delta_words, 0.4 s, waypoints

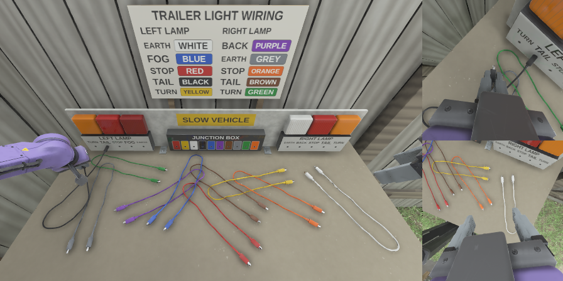R 409 340 241, -20 93 32, 84 0 53, 80. L -475 555 408, -26 87 43, 85 0 52, 11. Base. Head 0 46. Camera 625, 0 72 69, 100 0 0

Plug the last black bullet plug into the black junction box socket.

R right 1 L right 158 up 88 away 11 cw 11 close 11 B500500500
